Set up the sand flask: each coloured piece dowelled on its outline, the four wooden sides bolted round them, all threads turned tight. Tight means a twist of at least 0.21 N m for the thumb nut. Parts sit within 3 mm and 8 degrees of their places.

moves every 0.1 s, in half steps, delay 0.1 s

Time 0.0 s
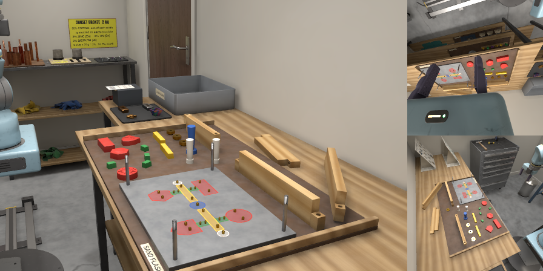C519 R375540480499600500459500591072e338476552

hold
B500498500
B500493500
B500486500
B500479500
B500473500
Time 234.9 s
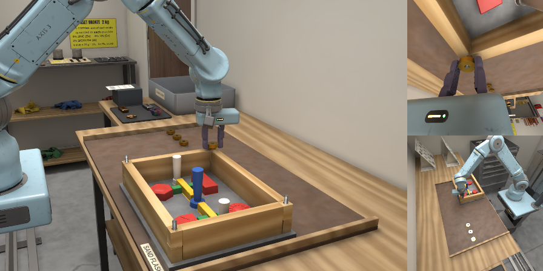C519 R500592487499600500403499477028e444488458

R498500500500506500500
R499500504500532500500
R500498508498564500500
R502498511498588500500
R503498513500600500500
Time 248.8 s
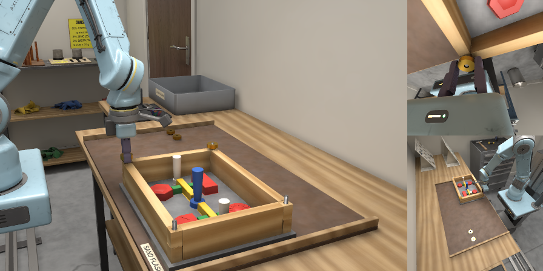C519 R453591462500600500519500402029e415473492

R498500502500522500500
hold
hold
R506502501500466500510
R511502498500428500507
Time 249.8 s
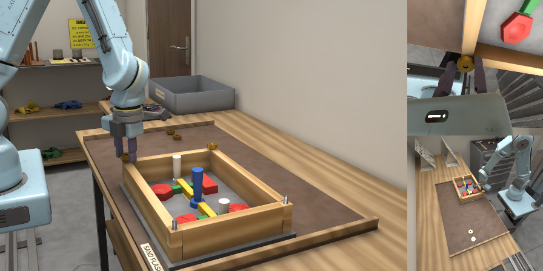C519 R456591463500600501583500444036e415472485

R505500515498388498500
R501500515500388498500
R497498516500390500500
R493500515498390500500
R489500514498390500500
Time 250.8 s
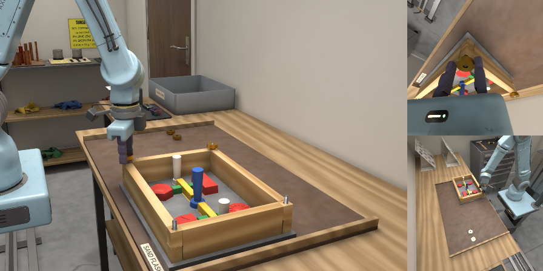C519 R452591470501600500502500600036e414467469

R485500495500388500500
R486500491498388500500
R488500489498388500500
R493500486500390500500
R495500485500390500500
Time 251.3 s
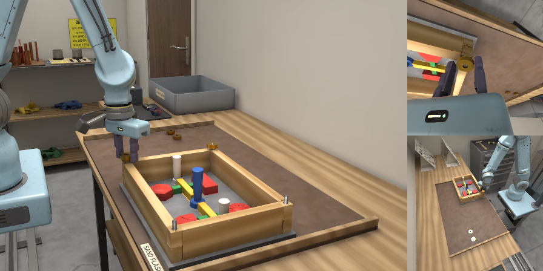C519 R449591468500600500413500549036e412466461

R497500483500388500500
R499500484500394500500
R503500486500412500500
R506500493500438498489
R506500501500496498500
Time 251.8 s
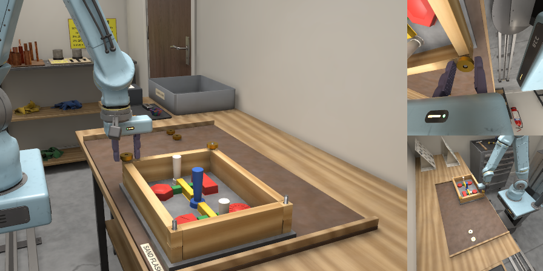C519 R449591464500600500409500458036e413467452

R500500508500554500500
R498500512500588502500
R499500514502604500500
R503500515502610500497
R505500515500612500500
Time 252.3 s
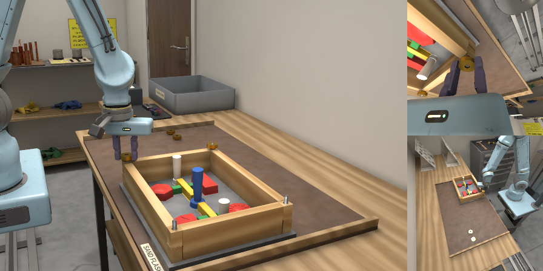C519 R449591466500600501402500519028e413467456

R507500514500612500500
R510500512502610500500
R512500509502612500500
R515500507502610500500
R516500503502612500500
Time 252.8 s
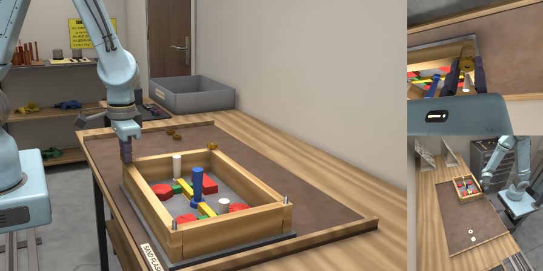C519 R451591469500600500467500595027e413467464

R516500501500608500500
R515500497500608500500
R515500495502610500500
R512500492502610500500
R510500490500610500500
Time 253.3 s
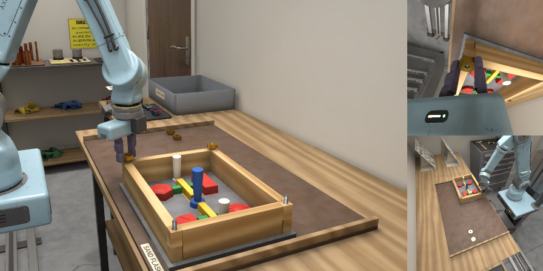C519 R454591468500600500564500576028e414468472

R509500488500610500500
R505502487502610500500
R503502486502608500500
R499502485500608502500
R497502487500608502500
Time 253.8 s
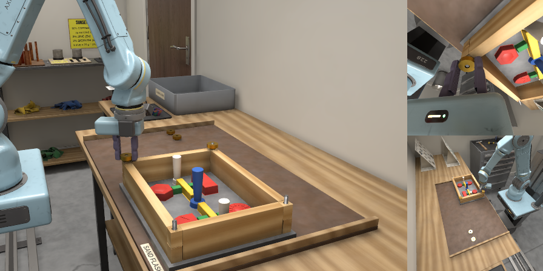C519 R456591465500600501599500483028e415470480

R494502489500610500500
R492502490500608500500
R490502492502610500500
R487502495502608502500
R486502497500602502500e500516541
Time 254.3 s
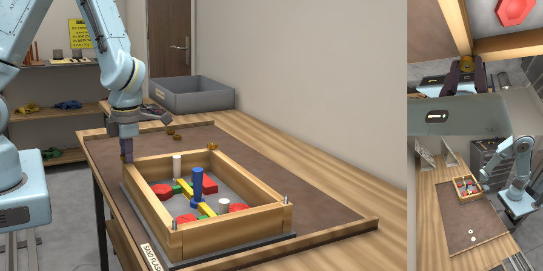C519 R454591462500600501534501406028e415473490

R492502498500560500500e499508522
R496502499500522500500
hold
hold
R502502498500464500509
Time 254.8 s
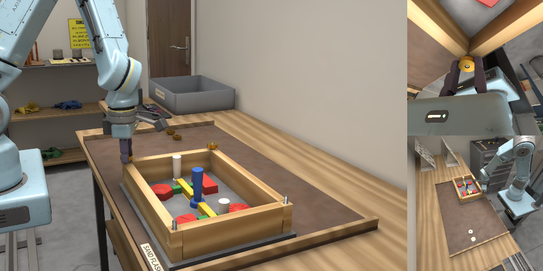C519 R452591462501600500497500400027e415475496

R509500496500430500500
R513500499500406500500
R513498505498392498500
R512498511498388498500
R512498513500388500500
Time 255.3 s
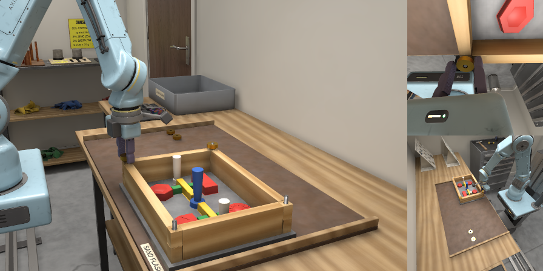C519 R455591462501600500567500426037e416472487

R509500514500390500500
R505500515498392498500
R499500516498392498500
R497500516500392500500
R495500513500390500500
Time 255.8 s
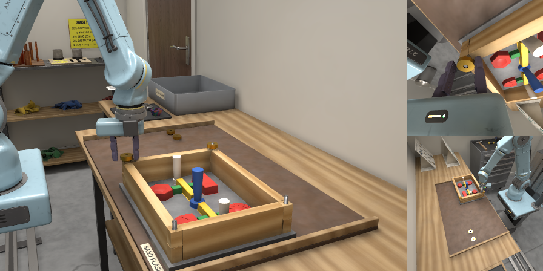C519 R456591466501600500598499521037e415470478

R493500513498388500500
R487500512498390500500
R486500509500392500500
R487500505500392500500
R485500501498392498500
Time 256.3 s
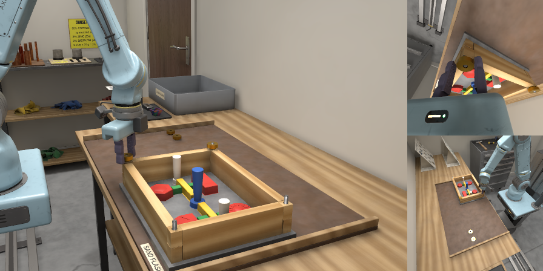C519 R453591469500600500529500596037e414468471

R484500499498390498500
R485500495500392500500
R485500493500392500500
R488500489498392500500
R490500488498392500500
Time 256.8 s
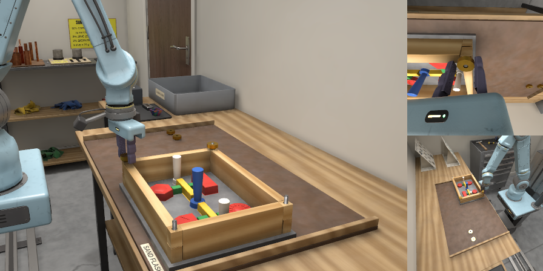C519 R449591468500600500431500572037e413467463

R493500486500392500500
R496500483500388500500
R499500484500390500500
R503500486500390500500
R505500485500394500500
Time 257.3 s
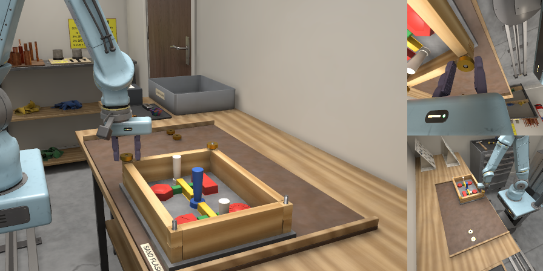C519 R448591465500600500403500476037e413467454

R508500490500412500500
R507500495500442500489
R502500502500502500500
R498500508500558500500
R496500511500594500500
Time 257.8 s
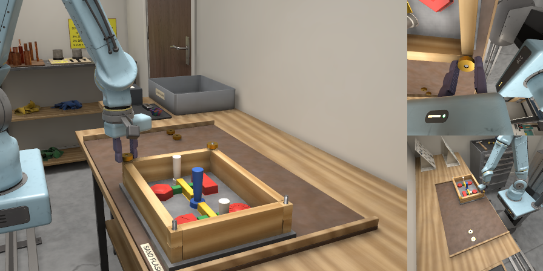C519 R450591463500600500421500438028e414468448

R495500513500610500500
R499500514502614500500
R501500515502616500496
R505500513500618500500
R507500514500616500500
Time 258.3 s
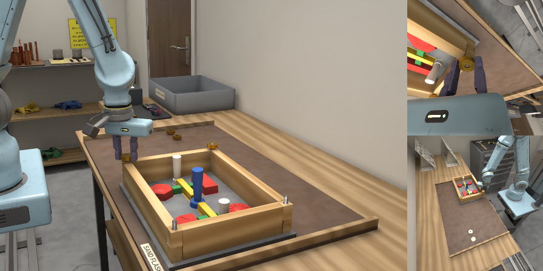C519 R449591467500600501407500537028e413467457

R510500510500614500500
R512500509502614500500
R513500505502616500500
R514500503502614500500
R515500499502616502500
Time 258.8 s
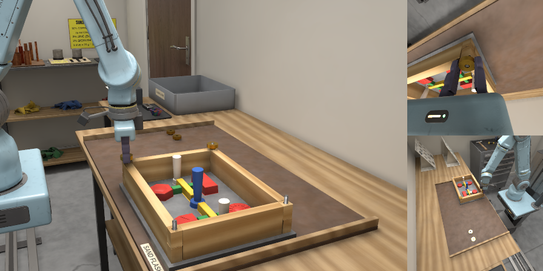C519 R452591469500600500490500600027e413467466

R515500497502616502500
R514500493500616500500
R512500490500614500500
R509500488500616500500
R507500487500614500500
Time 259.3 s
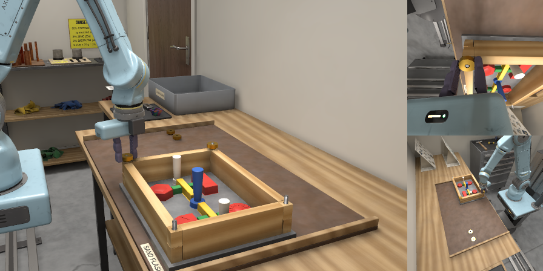C519 R455591467500600500584500554027e415468474

R503500486502616500500
R501500486502614500500
R497502487502614502500
R495502487502616502500
R490502488500616502500
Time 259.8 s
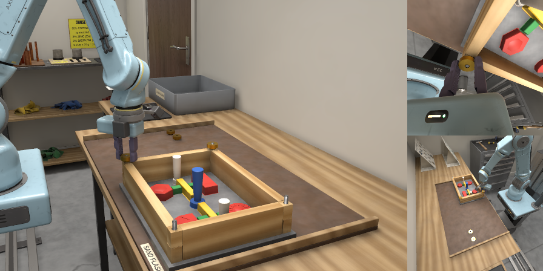C519 R455591464500600501586500450027e415471482

R488502491500616502500
R487502493500612502500
R486502497502606502500
R492502498500568500500
R496502499500522500500
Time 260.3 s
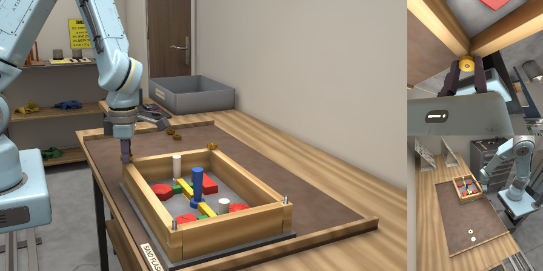C519 R452591462500600500501500400027e415475494

hold
hold
R505500497500466500510
R509500496500430500509
R513500499498406500500
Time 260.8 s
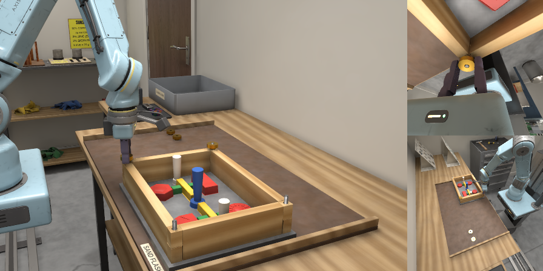C519 R453591462500600500514500401032e415475494

R513500505498394498500
R512500511500390498500
R512498513500390500500
R507498514498392500500
R505500515498392500500
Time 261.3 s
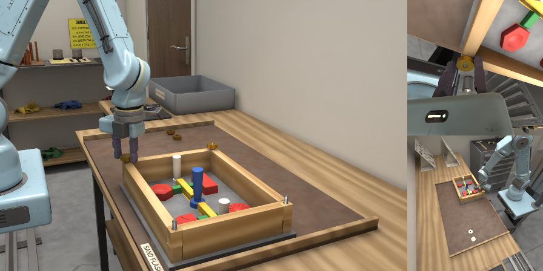C519 R456591464500600500592500460036e416471483

R501500516500390500500
R499500516500392500500
R493500513500388498500
R491500512500390500500
R489500512498388500500
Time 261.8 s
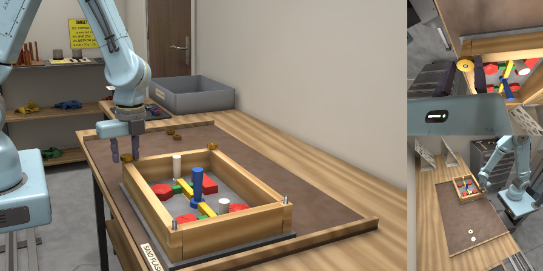C519 R455591468500600501580499560036e415469475

R486500509498392498500
R485500505500392498500
R484500501500390500500
R486500499498392500500
R484500497498390500500
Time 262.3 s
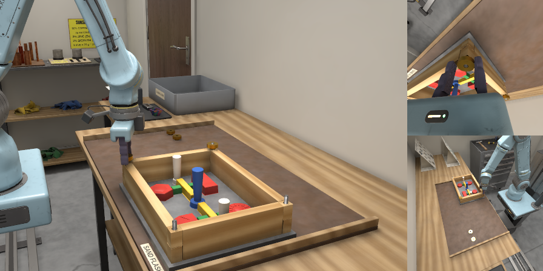C519 R452591469500600501487500599036e414467467

R485500493498388500500
R488500489500390500500
R490500488500390500500
R493500484500390500500
R495500485500390500500
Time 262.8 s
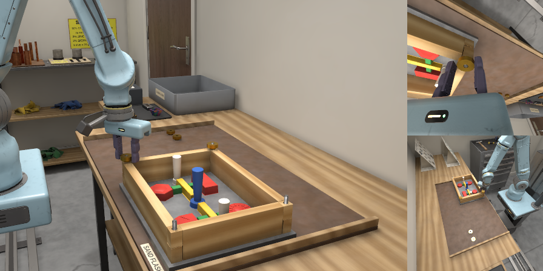C519 R448591467500600500407500538036e413467459

R499500484500390500500
R503500484500390500500
R507502485500392498500
R508502490500410498500
R507500495500444500489
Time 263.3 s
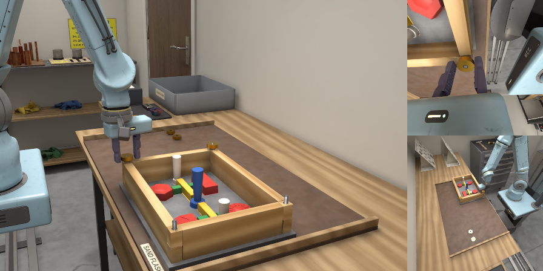C519 R449591463500600501420501440036e413467449

R502500502500502500500
R496500507500558500500
R493500513500594500500
R495500513500612500500
R499500516502616500496
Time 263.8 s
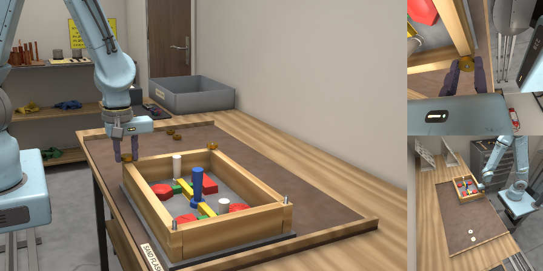C519 R449591464501600500405501470028e414467451

R501498515502618500500
R505498513502618500500
R507498514502620500500
R510498510502616500500
R512498509502614500500
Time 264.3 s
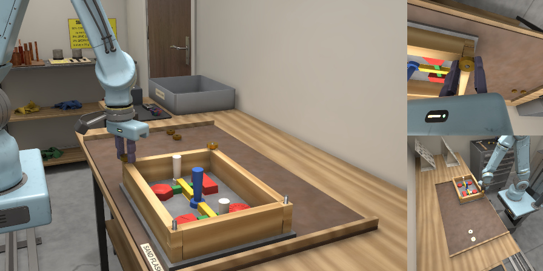C519 R450591468500600500431500572027e413467461

R515498505500618500500
R516498503500618502500
R515498499502616500500
R515498497502616500500
R514500493502616500500
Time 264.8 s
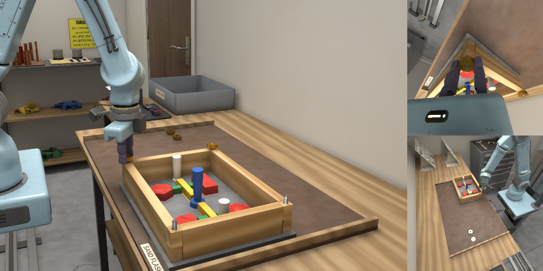C519 R453591469500600500533500594027e414468469

R512500490500614500500
R509500488500616502500
R507500485502616502500
R503500484502618500500
R501500484500616500500
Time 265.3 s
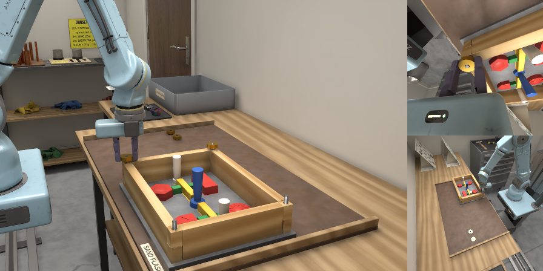C519 R456591466500600501599500513027e415469477

R497500485500614502500
R493500486500614502500
R490500488500616502500
R488500489502614502500
R487500493502614502500
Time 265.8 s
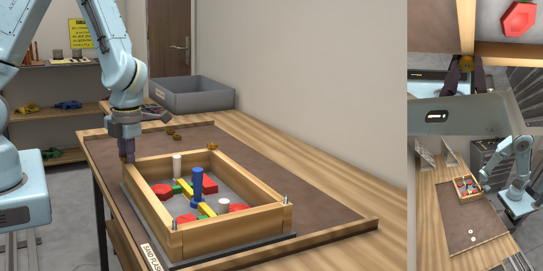C519 R454591463500600500557500417027e416472487

R487500495500608502500
R490500498500566500500
R496500499500522500500
hold
hold
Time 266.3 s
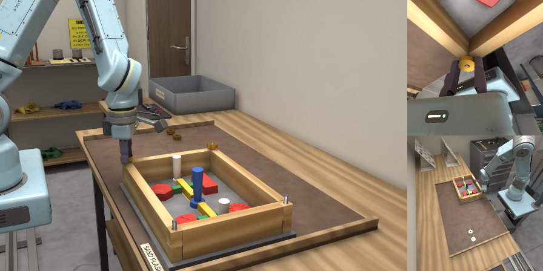C519 R452591462501600500497500400027e415475496

R503500497500466500510
R509500496500430500509e505484456
R513500499500406500500
R515500505498394498500
R512500509498390498500
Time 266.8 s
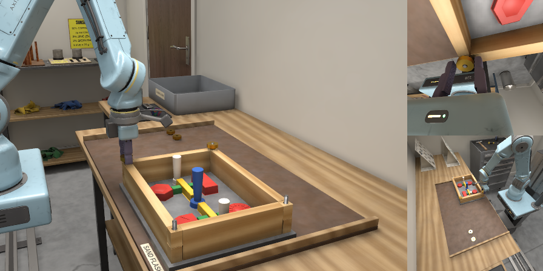C519 R454591462500600500550500413036e416473489

R510498512500390500500
R507500514500390500500
R505500515498390498500
R501500516498392500500
R499500516500390500500
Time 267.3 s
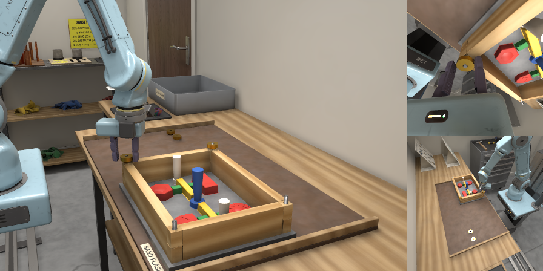C519 R456591465501600500600499501036e416470479

R495500515500390500500
R491500512498388500500
R489500512498388498500
R488500510500390498500
R485500505500392500500
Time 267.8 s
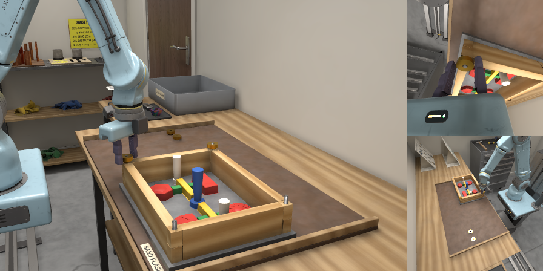C519 R454592469501600500548499588036e415468472

R483500503498392500500
R484498499498388500500
R485500495500390500500
R485502493500392500500
R488500489498392500500
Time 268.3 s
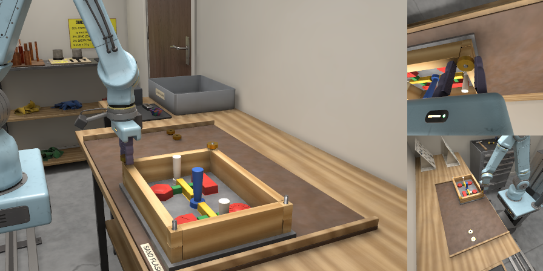C519 R450592469500600501448500585037e414467464

R490498488498388500500
R493500486500390500500
R495502485500392500500
R499500484500392500500
R503500484500388500500
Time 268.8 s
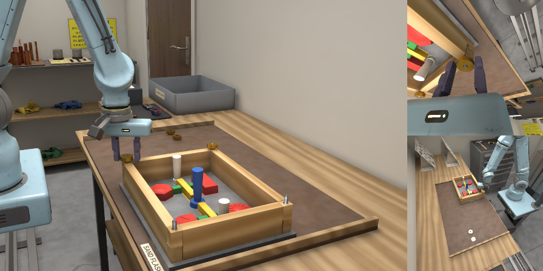C519 R448592465500600500400500496036e413467455

R507500485500394500500
R508500490500412500500
R508500493500438500500
R504500499500464500500
hold
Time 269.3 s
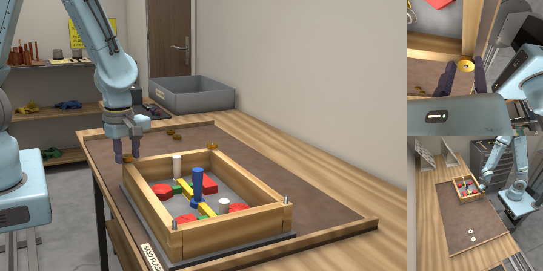C519 R450591463500600500433500425036e414468446

R500500500
hold
R500500500500502500464
hold
hold
hold
